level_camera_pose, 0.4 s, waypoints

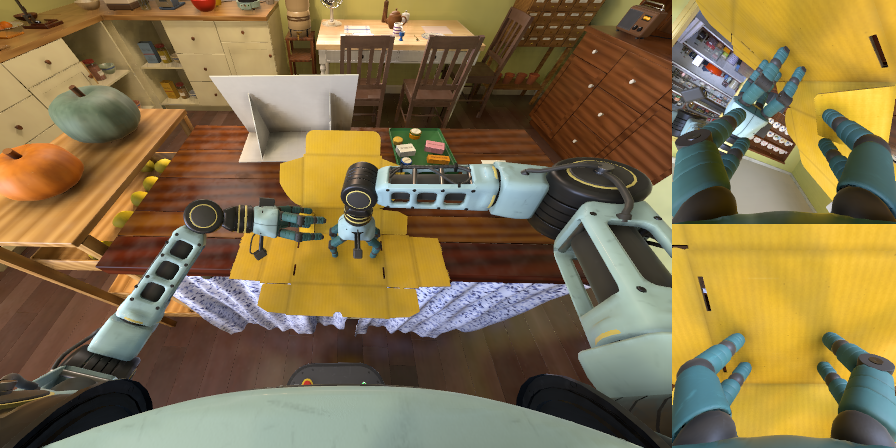R 47 509 298, 0 100 0, -100 0 3, 80, tips 18 -49 131, 19 48 131, -19 46 131, -19 -46 131. L -57 428 319, 91 36 20, -39 56 73, 79, tips 19 48 131, 19 -48 131, -19 -48 131, -19 48 131. Base. Head -1 54. Camera 1425, 0 80 59, 100 0 0
R512627324500600500400500503080t500500500i500500500m500500500r500500500 L486607330591536520461556573079t500500500i500500500m500500500r500500500 B500500500 E500500

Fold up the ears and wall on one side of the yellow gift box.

R512630324500600500400500503077t501502500i500498501m500501500r500500501 L463608326592536518462566565080t500501500i500499500 E501500
